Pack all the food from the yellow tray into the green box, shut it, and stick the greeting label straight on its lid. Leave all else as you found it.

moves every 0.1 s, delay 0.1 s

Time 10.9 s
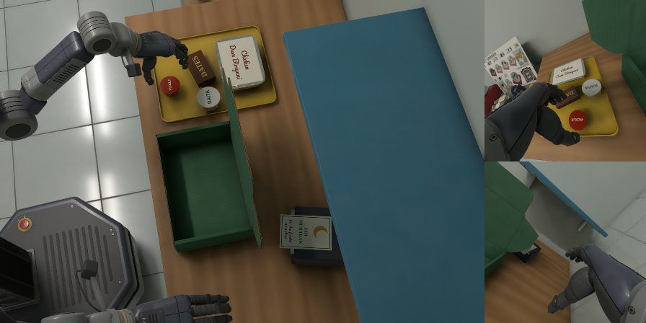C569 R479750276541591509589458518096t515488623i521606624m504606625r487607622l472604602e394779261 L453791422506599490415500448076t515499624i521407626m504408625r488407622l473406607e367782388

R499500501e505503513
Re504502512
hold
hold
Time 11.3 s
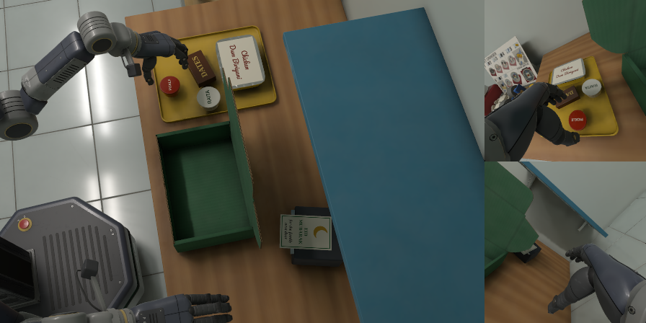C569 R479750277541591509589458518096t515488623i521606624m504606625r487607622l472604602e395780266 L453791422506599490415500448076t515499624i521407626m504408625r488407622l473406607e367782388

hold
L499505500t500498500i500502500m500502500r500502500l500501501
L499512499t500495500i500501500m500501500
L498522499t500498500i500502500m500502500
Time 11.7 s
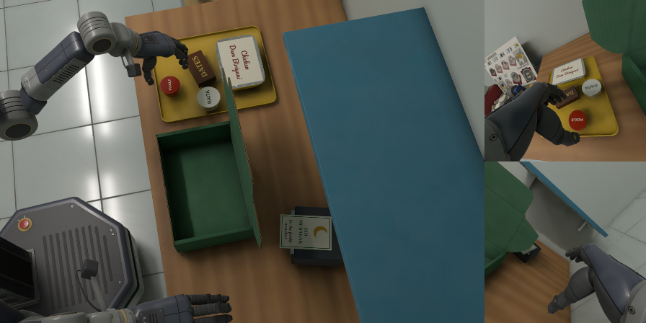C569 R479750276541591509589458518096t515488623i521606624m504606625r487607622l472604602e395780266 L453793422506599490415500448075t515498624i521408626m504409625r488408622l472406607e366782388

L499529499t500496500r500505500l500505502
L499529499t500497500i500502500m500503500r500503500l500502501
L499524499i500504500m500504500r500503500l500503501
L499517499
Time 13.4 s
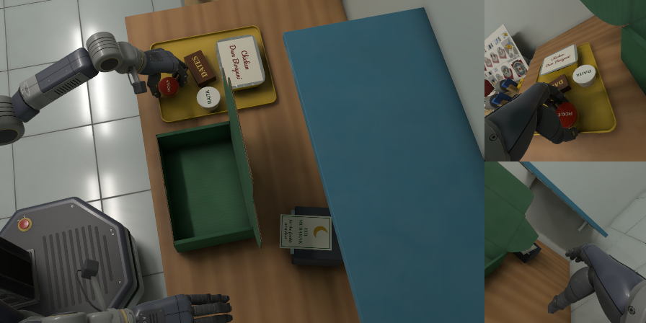C569 R479750276541591509589458518096t515488623i521606624m504606625r487607622l472604602e395780266 L453808421506599490415500448049t515489624i521426625m504424625r488427622l473425609e359784386

hold
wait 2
L500499501500499499500
hold
hold
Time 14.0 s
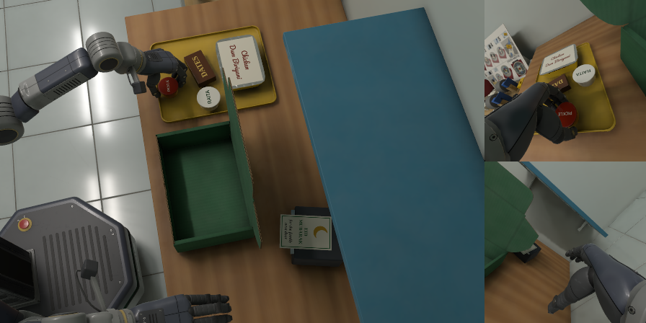C569 R479750276541591509589458518096t515488623i521606624m504606625r487607622l472604602e395780266 L453808421506599490415500447047t515488624i521426625m504425625r488427622l473425610e359784386

L501499501
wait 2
L501495501
L501489501
L501481498t500490499i500505500m500504500r500504500l500504500
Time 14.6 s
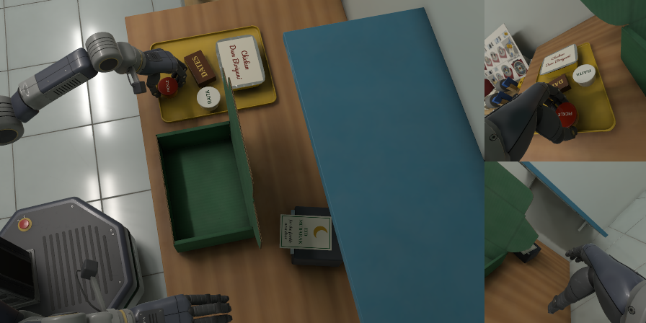C569 R479750276541591509589458518096t515488623i521606624m504606625r487607622l472604602e395780266 L453807421506599490415500447044t515484624i521425625m504425625r488427622l473425610e360784386

L502474493500499499500t500492499i500508499m500505500
L505470484500498497500i500509499r500504500l500504500
L508469475501497496500t500492499m500505499
L511472466501496496500t500491499m500504499
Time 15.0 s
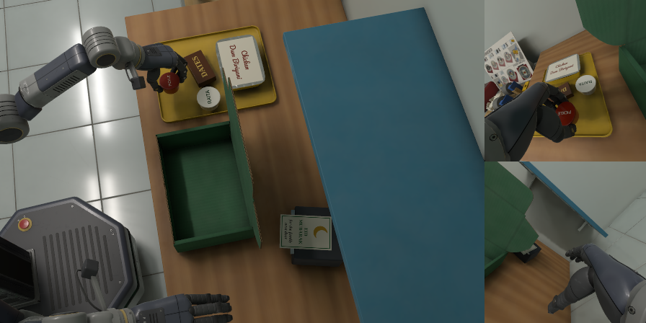C569 R479750277541591509589458518096t515488623i521606624m504606625r487607622l472604602e395780266 L455796416510599490416503445042t515483624i521427625m504427625r488431622l472429610e363783386

L514475461501495495500r500501500l500501500
L516479459501495495500
L516483458500495497500
L517488456499495499500
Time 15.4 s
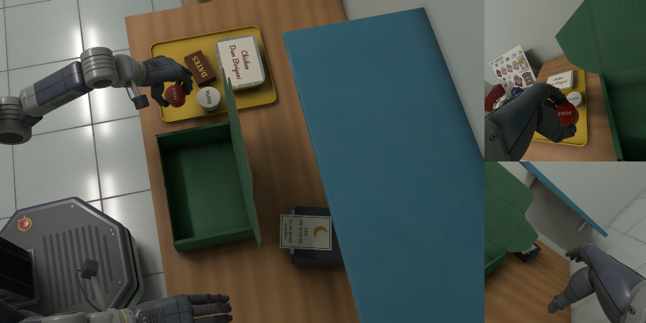C569 R479750276541591509589458518096t515488623i521606624m504606625r487607622l472604602e395780266 L463785397517598493422509439041t515484624i521427625m504427625r488432622l472430610e369782384

L518493455499496500500
L518497455500496501500
L518500455499496502500
L519500454499496502500
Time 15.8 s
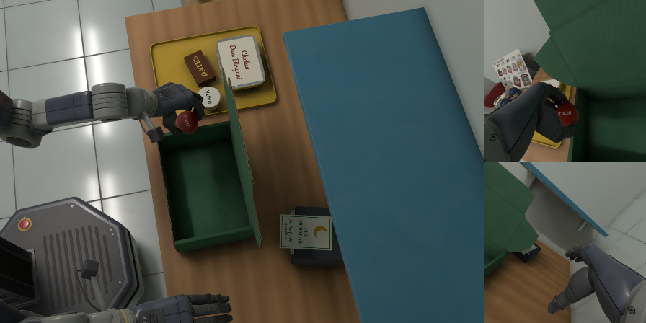C569 R479750276541591509589458518096t515488623i521606624m504606625r487607622l472604602e395780266 L470783380517598493425508434041t514484624i521427625m504427625r488432622l472430610e379778380

L519500454499496502500
L518500454499496503500
L518500455499496503500
L518500455499496502500
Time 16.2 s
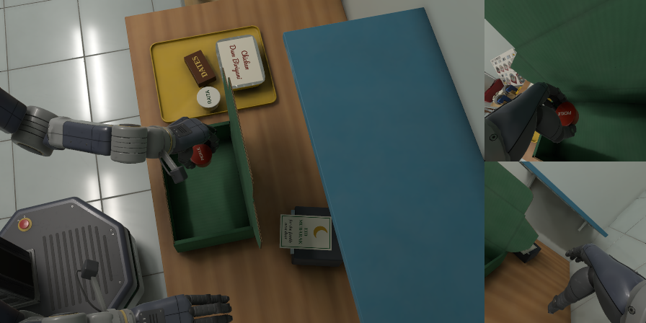C569 R479750276541591509589458518096t515488623i521606624m504606625r487607622l472604602e395780266 L479784359513599493429504429041t514484624i521427625m504427625r488432622l472430610e391770371

L518499455499496502500
L516499459499496502500t502490499i499506499
L513499466499497501500
L509500477499498501500
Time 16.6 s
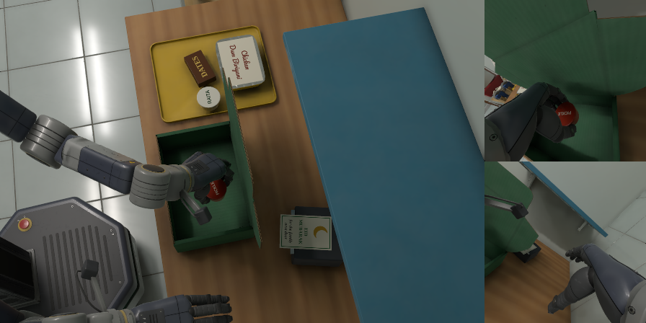C569 R479750276541591509589458518096t515488623i521606624m504606625r487607622l472604602e395780266 L487784340510599493434501425041t515484624i521427625m504427625r488432622l472430610e400759360

L505499486
L501499494499499500500
hold
hold
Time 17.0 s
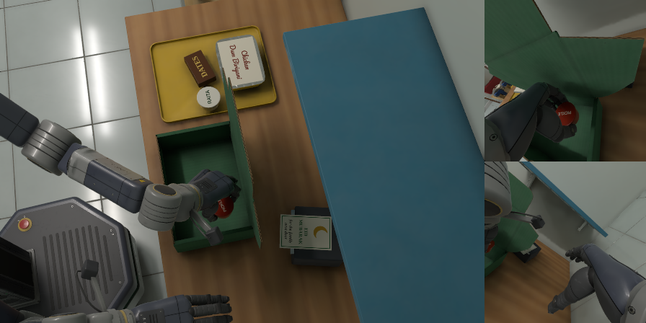C569 R479750276541591509589458518096t515488623i521606624m504606625r487607622l472604602e395780266 L489784334509599492436500424041t516484624i521427625m504428625r488432622l472430610e402756358

L499505501
L499513501
L499523501
L499531501t500490499
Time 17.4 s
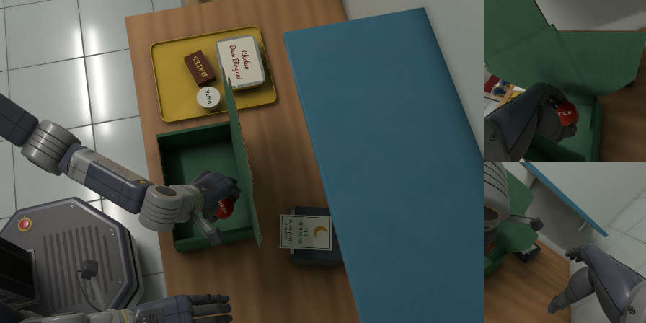C569 R479750276541591509589458518096t515488623i521606624m504606625r487607622l472604602e395780266 L489790335509599492435500424041t516484624i521427625m504428625r488432622l472430610e401757358

L498535501
L498534501t499492499i500506499m500502500
L498527501t499493499i500505499
L499519500t500494499
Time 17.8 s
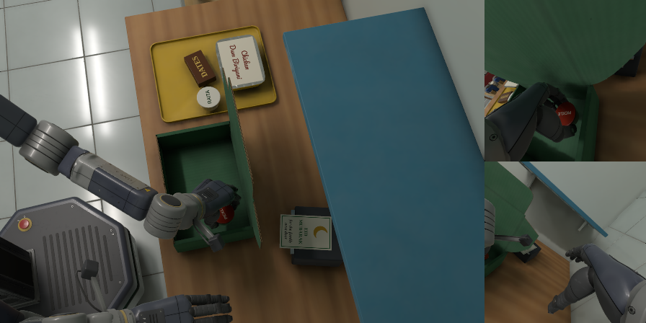C569 R479750276541591509589458518096t515488623i521606624m504606625r487607622l472604602e395780266 L489805335509599492435500424041t514484624i521427625m504427625r488432622l472430610e399760359

L499511500
L499506501t501495500i500503500
Lt500498500i500501500m500501500
L499500501t500501500i500499500m500499500r500499500l500499500
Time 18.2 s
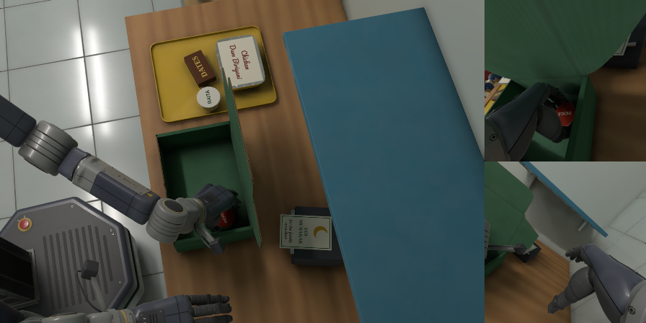C569 R479750276541591509589458518096t515488623i521606624m504606625r487607622l472604602e395780266 L489808335509599492435500424042t515484624i521427625m504428625r488432622l472430610e398760359

Lt500502500i500498500m500497500r500497500l500497500
Lt500503500i500496500m500496500r500496500l500496500
Lt500504500i500495500m500495500r500495500l500495500
Lt500506500i500491500m500491500r500487500l500486500
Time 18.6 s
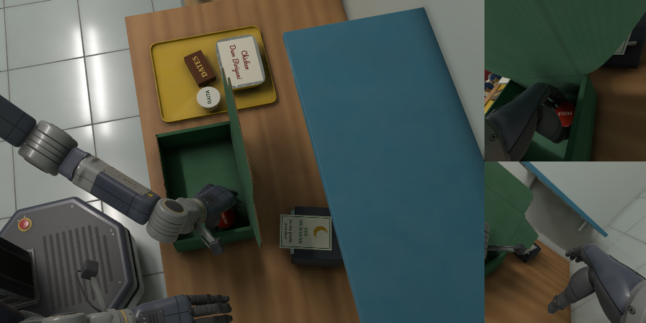C569 R479750276541591509589458518096t515488623i521606624m504606625r487607622l472604602e395780266 L489808335509599492435500424048t514487624i521424625m504424625r488429622l472427610e399760359

Lt500504500m500492500r500487500
Lt501502500
Lt501500500l500497499
hold
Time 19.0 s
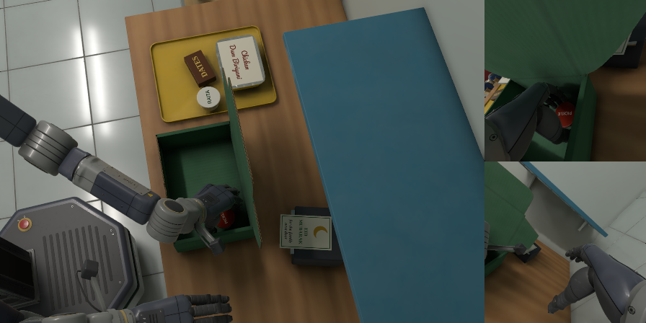C569 R479750276541591509589458518096t515488623i521606624m504606625r487607622l472604602e395780266 L489808335509599492435500424061t515491624i521416625m504416625r488416622l472414609e399760359

hold
hold
L498494501
L498486501
L497475501
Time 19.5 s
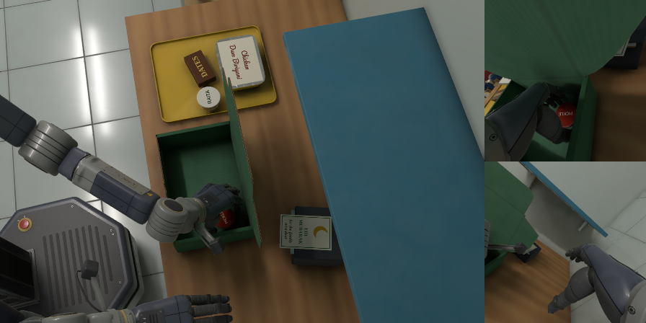C569 R479750276541591509589458518096t515488623i521606624m504606625r487607622l472604602e395780266 L489804335509599492435500424061t515491624i521416625m504416625r488416622l472413609e398760359

L496465501
L493458503500501500500
L491457506500503500500t500503500i500496500m500496500r500496500l501496500
L489467513500507500500t500511500i500488500m500488500r500488500l500490497
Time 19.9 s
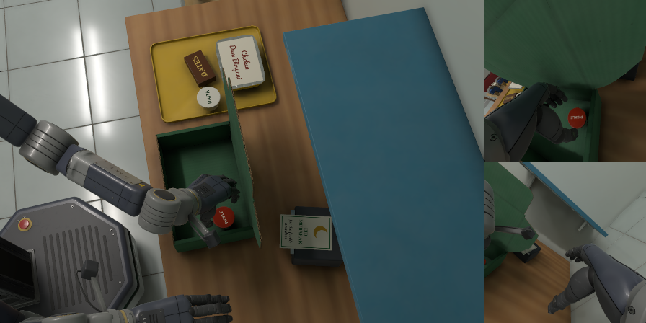C569 R479750276541591509589458518096t515488623i521606624m504606625r487607622l472604602e395780266 L486787336509599491433500426064t515493624i521414625m504413626r488413622l472410609e399760360

L488479520500511500500t500511500
L488490527500515500500
L489497532500517500500
L489500533500518500500i500499500r500499500
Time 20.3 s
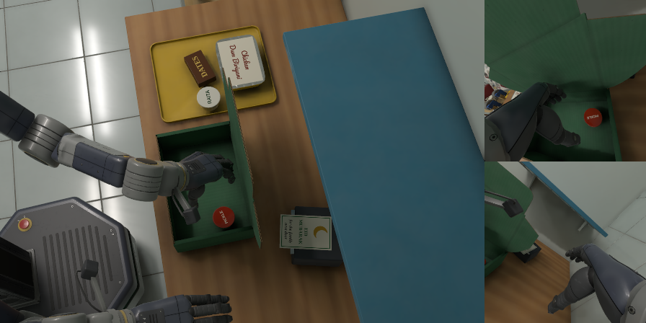C569 R479750276541591509589458518096t515488623i521606624m504606625r487607622l472604602e395780266 L482783346507599490420500440083t515503624i521404625m504404625r488404622l472403606e393768368

L489501533500519500500l501500500
L489501533501519500500
L489501533501518500500
L489501533500518500500
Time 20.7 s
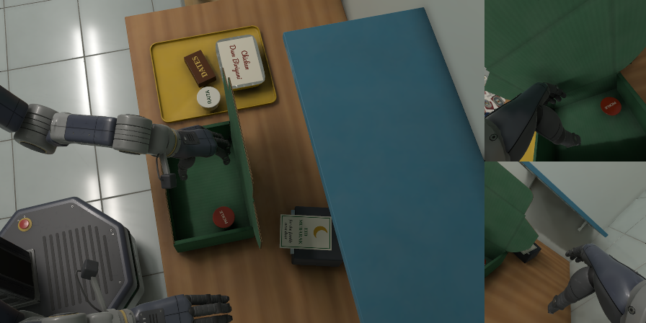C569 R479750276541591509589458518096t515488623i521606624m504606625r487607622l472604602e395780266 L477784362504599489405500468084t515503624i521404625m504404625r488403622l473403606e386774378

L489501534500519500500
L489501534500519500500
L489501533500519500500
L489501533500519500500
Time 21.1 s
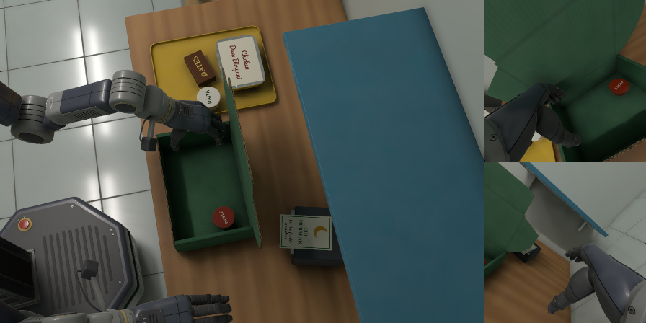C569 R479750276541591509589458518096t515488623i521606624m504606625r487607622l472604602e395780266 L473785375501599488400500493084t515503624i521404625m504404625r488403622l473403606e382777384

L489501533500519500500
L489501533500519500500
L489501533500518500500
L489501533500518500500
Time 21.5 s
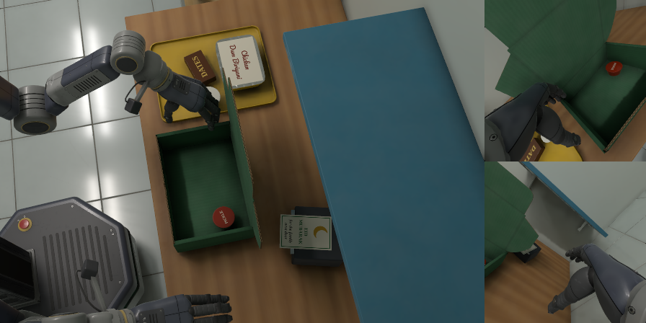C569 R479750276541591509589458518096t515488623i521606624m504606625r487607622l472604602e395780266 L468785391497599488403501524084t515503624i521404625m504404625r488403622l473403606e382777390

L490501532500519500500
L492502530501519500500
L494503528501519500500
L500506524500519500500
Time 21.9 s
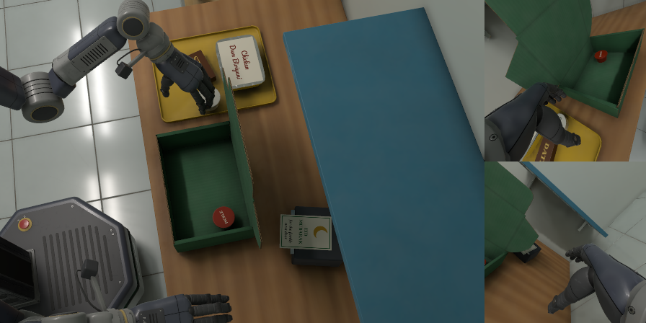C569 R479750277541591509589458518096t515488623i521606624m504606625r487607622l472604602e395780266 L465786403495599489412500548084t515503624i521404625m504404625r488403622l473403606e385774398

L505508520500518500500
L508509516500516500500
L509508511500514500500
L507506507501510500500
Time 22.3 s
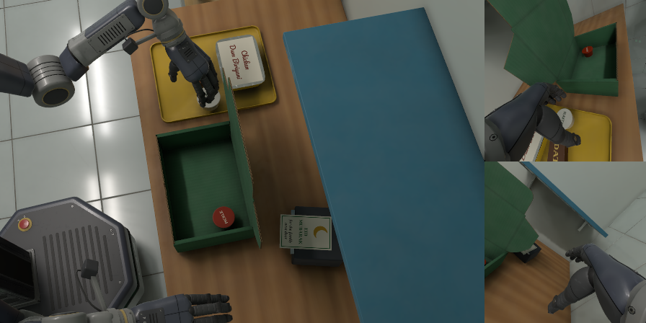C569 R479750277541591509589458518096t515488623i521606624m504606625r487607622l472604602e395780266 L469791410491599491428500570084t515503624i521404625m504404625r488403622l473403606e392767404

L504503504501506500500
L501501502500503500500
hold
hold
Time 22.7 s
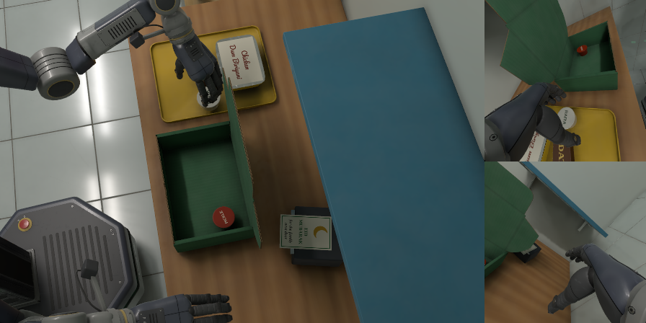C569 R479750277541591509589458518096t515488623i521606624m504606625r487607622l472604602e395780266 L470791411491599491431500573084t515503624i521404625m504404625r488403622l473403606e394765406

L502504501t500499500r500502500l500501501
L506511501t500495501i500503501m500501500
L512520502t500498500i500502500m500502500l500499500
L515527503t500496500i500502500m500501500r500504500l500504502
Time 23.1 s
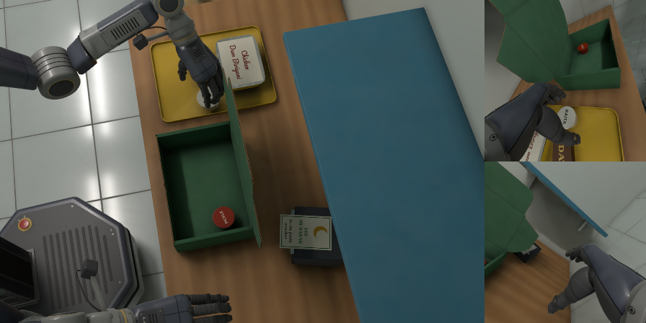C569 R479750277541591509589458518096t515488623i521606624m504606625r487607622l472604602e395780266 L473796412491599491431500572080t515500625i521406626m504405625r488405622l473404607e395764406

L513528502t500499500m500503500r500503500
L509524502i500501500m501500500r500503500
L505517501t500496500i500502500m500502500
L502509500t500498500i500502500m500503500
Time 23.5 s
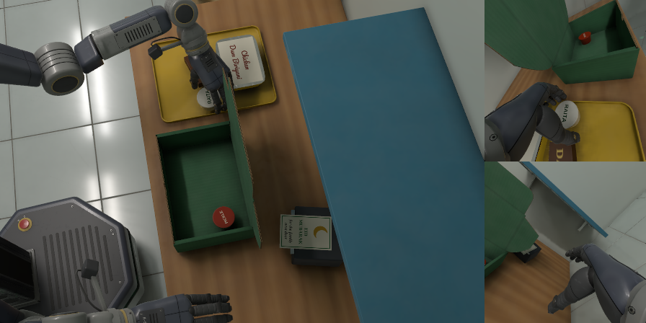C569 R479750277541591509589458518096t515488623i521606624m504606625r487607622l472604602e395780266 L478807413490599491431500572077t515498625i521407626m504406625r488409622l473408608e398761407

L500503500i500501500m500501500
Lt500495500i500504500m500503500
Lt500491500i500505500m500504500
Lt500494500i500503500m500503500r500505500l500504501
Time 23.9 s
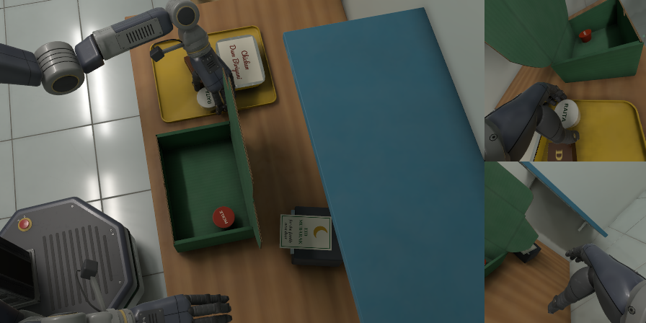C569 R479750277541591509589458518096t515488623i521606624m504606625r487607622l472604602e395780266 L478808413491599491431500572064t515490625i521412626m504410625r488409622l473408608e398761407

Lt500493500i500505500m500504500r500507500l500506501
Lt500493500i500506500m500505500r500508500l500507501
Lt500496500i500499500m500507500l500506500
Lt500503500m500512500r500511500l500511500
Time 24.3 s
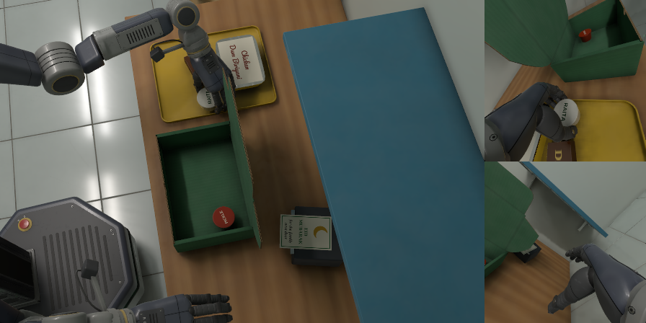C569 R479750276541591509589458518096t515488623i521606624m504606625r487607622l472604602e395780266 L478808413491599491431500572055t515485625i521415626m504415625r488417622l473416609e398761407

Lm500512500r500511500l500510500
Lt500500499i500501500m500499500r500501500l500499500
Lt500492499i500504500
Lt500486499i500506500m500496500
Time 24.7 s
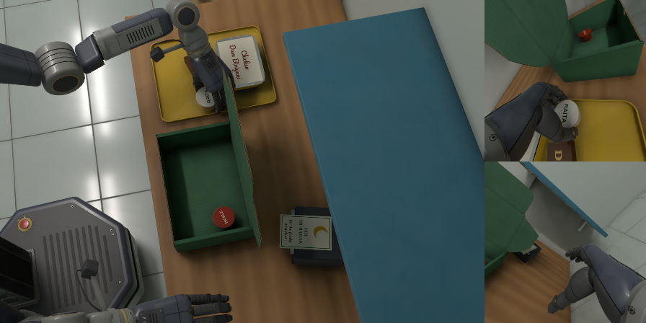C569 R479750277541591509589458518096t515488623i521606624m504606625r487607622l472604602e395780266 L478808413491599491431500572056t515486624i521413626m504419625r488422622l473420610e398761407

Lt500490499m500501499
Lt500492499i500506500m500506499r500502500l500502500
Lm500508499
Lm500507499
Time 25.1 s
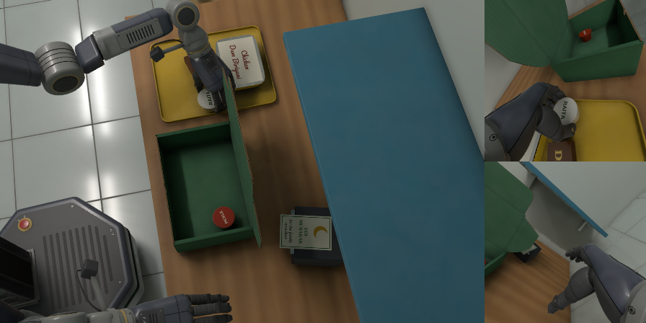C569 R479750277541591509589458518096t515488623i521606624m504606625r487607622l472604602e395780266 L478808413491599491431500572050t515482624i521416626m504419625r488423622l473421609e398761407

Lt500492499
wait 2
L497495499
L494490498
L491482497500499499500
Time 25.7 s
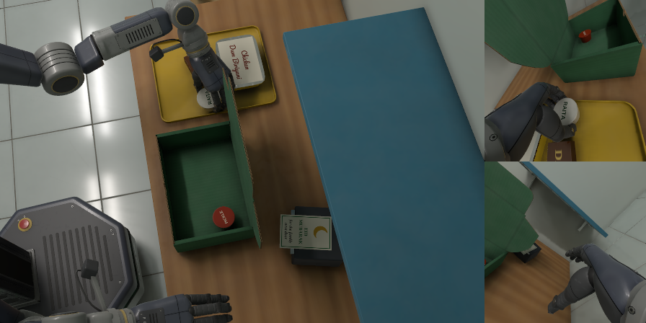C569 R479750277541591509589458518096t515488623i521606624m504606625r487607622l472604602e395780266 L477806412491599491431500572050t515482624i521417626m504419625r488423622l473421609e397762406

L489476496500497499500
L487473493500493498500
L486474489500489498500
L486478486499486497500
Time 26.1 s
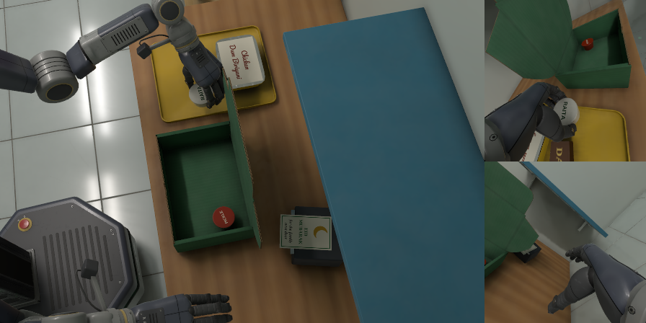C569 R479750277541591509589458518096t515488623i521606624m504606625r487607622l472604602e395780266 L472796409495599491424502565050t515482624i521417626m504419625r488423622l473421609e391768403

L487481485499483496500
L488482485500482496500
L488482484500482496500
L490484482499482497500
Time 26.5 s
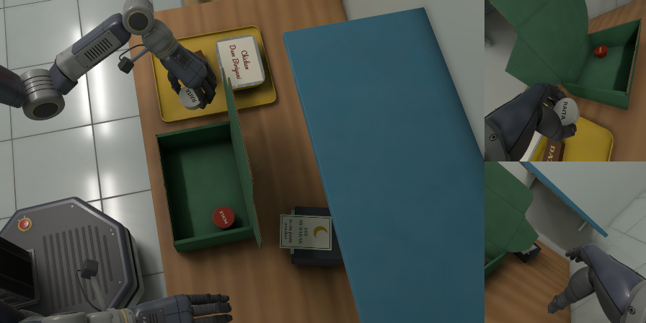C569 R479750277541591509589458518096t515488623i521606624m504606625r487607622l472604602e395780266 L467788403504599490410507543050t515482624i521417626m504419625r488423622l473421609e382776396

L491486479499482497500
L495490474499482498500
L498494470499481500500
L501497466499481501500
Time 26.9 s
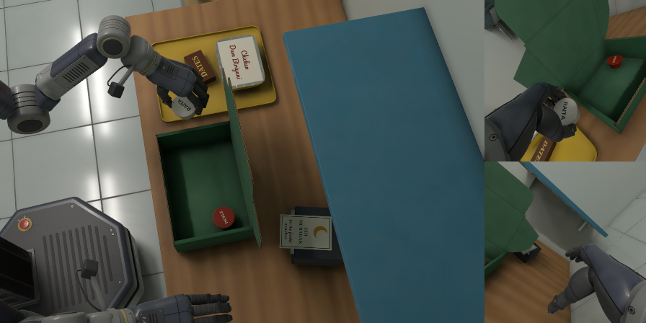C569 R479750277541591509589458518096t515488623i521606624m504606625r487607622l472604602e395780266 L465783392509599491402510516050t515482624i521417626m504419625r488423622l473421609e375780389

L503499463499482501500
L504500463498482501500
L504500463498481502500
L504500463498481502500
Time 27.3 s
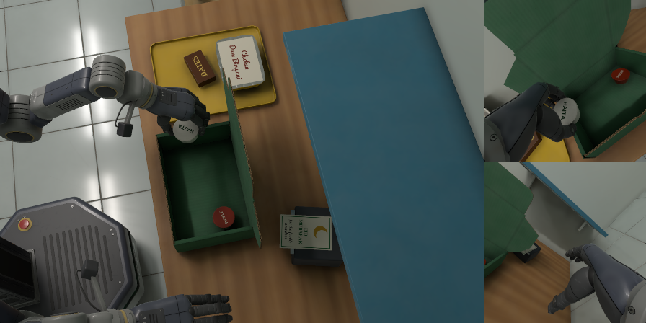C569 R479750276541591509589458518096t515488623i521606624m504606625r487607622l472604602e395780266 L467784375509599491401508488050t515482624i521417626m504419625r488423622l473421609e374780384

L503500463498481501500
L503500463498481501500
L504499463498481501500
L504500463498481502500
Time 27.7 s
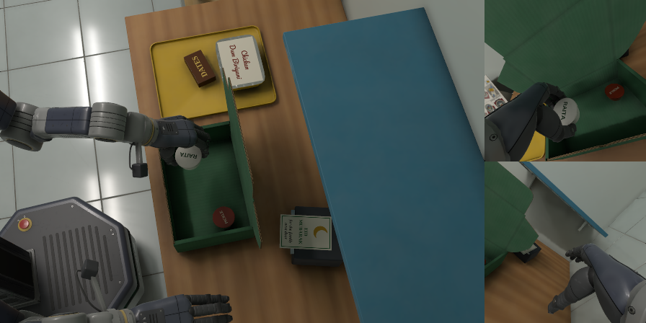C569 R479750276541591509589458518096t515488623i521606624m504606625r487607622l472604602e395780266 L469784359510599491409505460050t515482624i521417626m504419625r488423622l473421609e379778378

L503500462499481502500
L503500463499481501500
L503499464498482501500
L503499467498484501500
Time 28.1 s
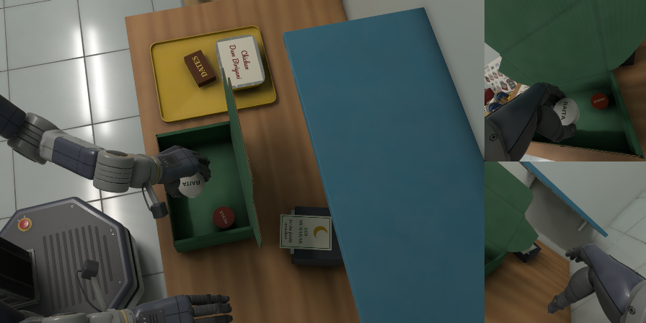C569 R479750276541591509589458518096t515488623i521606624m504606625r487607622l472604602e395780266 L471784340509599492425502434050t515482624i521417626m504419625r488423622l473421609e388772367

L503499472498486501500
L502500481499490501500
L500500489499494501500
L499499495499497500500
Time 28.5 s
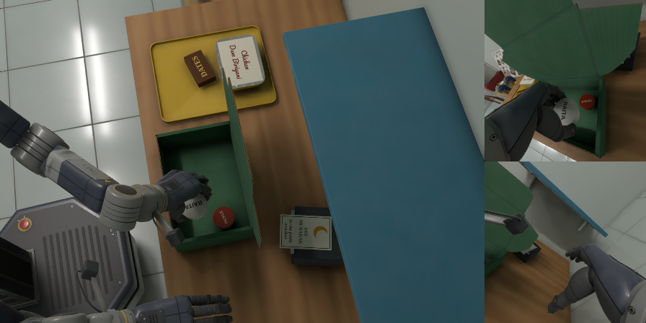C569 R479750276541591509589458518096t515488623i521606624m504606625r487607622l472604602e395780266 L472784333509599492434500424050t515482624i521417626m504419625r488423622l473421609e392766360

hold
hold
hold
L499505501
L499513501
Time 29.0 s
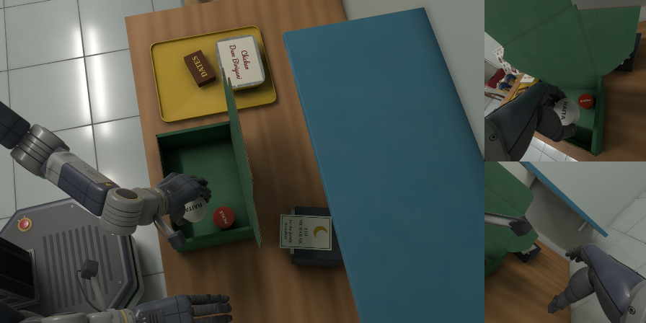C569 R479750276541591509589458518096t515488623i521606624m504606625r487607622l472604602e395780266 L472784332509599492435500424050t515482624i521417626m504419625r488423622l473421609e392766360

L498524501
L498531501
L498535500500499500500
L499533500
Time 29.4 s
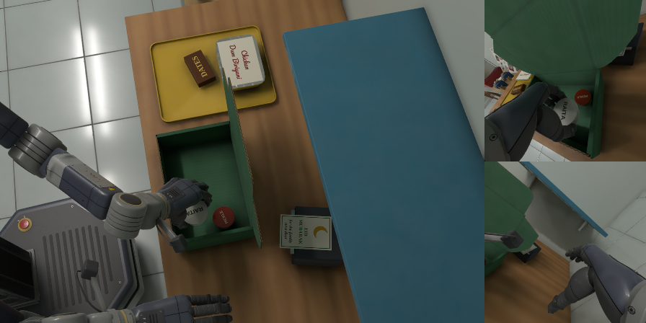C569 R479750276541591509589458518096t515488623i521606624m504606625r487607622l472604602e395780266 L472798333509599492436500424050t515482624i521417626m504419625r488423622l473421609e389769361

L499527500
L499519500
L499512501
L498507501t500493499i499503500m501504500
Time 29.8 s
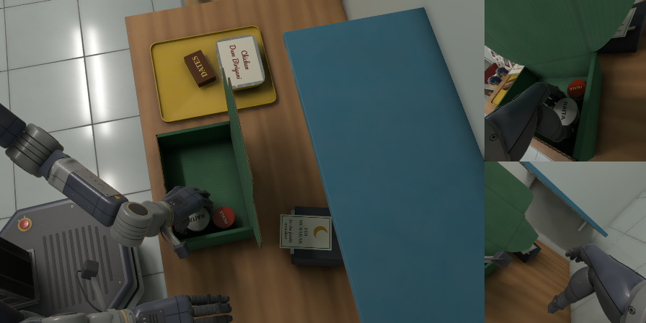C569 R479750276541591509589458518096t515488623i521606624m504606625r487607622l472604602e395780266 L472807332509599492436500423050t515482624i521417626m504419625r488423622l473421609e387770362

Lt500498500i500501500m500501500
Lt500501500i500499500m500499500r500499500l500499500
Lt500502500i500498500m500498500r500497500l500497500
Lt500503500i500496500m500497500r500496500l500496500
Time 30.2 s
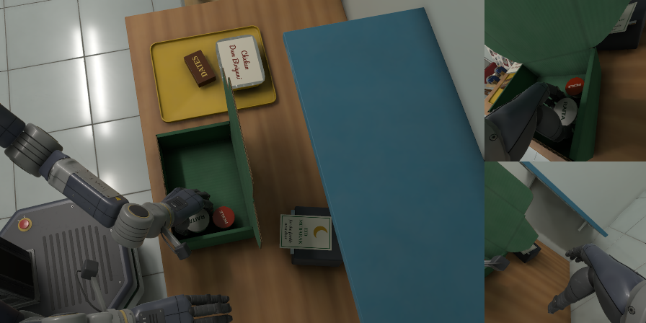C569 R479750276541591509589458518096t515488623i521606624m504606625r487607622l472604602e395780266 L472808332509599492436500423052t515484624i521416626m504418626r488422622l473420609e387771362

Lt500504500i500495500m500496500r500495500l500495500
Lt500510500i500495500m500494500r500491500l501494500
Li500499500m500496500
Lm500498500
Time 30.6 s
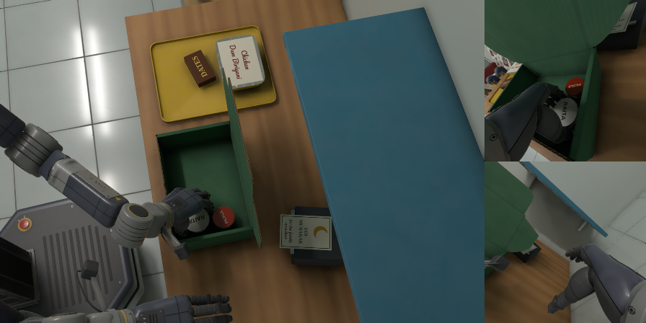C569 R479750276541591509589458518096t515488623i521606624m504606625r487607622l472604602e395780266 L472808332509599492436500423065t515491624i521410626m504412626r488414622l473413610e387771362

Ll499497499
hold
hold
L499494501l500499500
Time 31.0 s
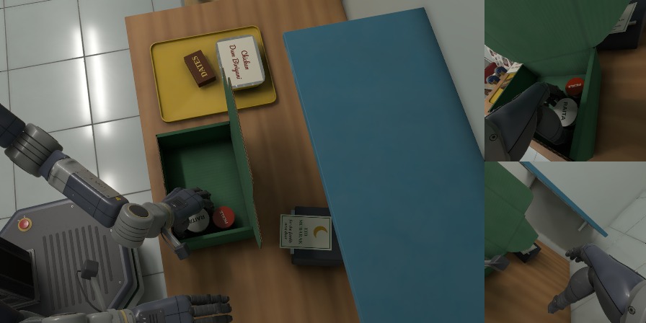C569 R479750276541591509589458518096t515488623i521606624m504606625r487607622l472604602e395780266 L472808332509599492436500423068t515495624i521411626m504411626r488411622l472410609e387771362

L499487501
L499475501
L499464502
L498458505
